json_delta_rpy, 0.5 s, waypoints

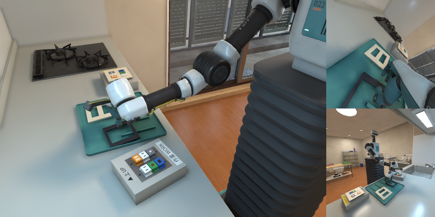R 546 -375 39, -9 -4 -100, -7 -100 5, 19, tips 17 23 106, 17 70 108, 6 43 74, -10 40 66, -21 39 59. Base. Camera 768 357 616, -42 -71 -57, -86 51 0

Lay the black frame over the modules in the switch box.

{"arm": {"position": {"x": -0.7, "y": -0.1, "z": -31.2}, "rotation": {"roll": 0.0, "pitch": -0.1, "yaw": 0.0}, "grip": 0.19, "thumb": {"thumb_x": 0.1, "thumb_y": 1.3, "thumb_z": -0.1}, "index": {"index_x": 0.0, "index_y": 0.7, "index_z": -0.2}, "middle": {"middle_x": 0.0, "middle_y": 0.0, "middle_z": -0.1}, "ring": {"ring_x": 0.0, "ring_y": 0.1, "ring_z": -0.1}, "little": {"little_x": 0.2, "little_y": 0.0, "little_z": -0.1}}, "base": {"forward": 0.1, "left": 0.1, "turn_left": 0.0}}
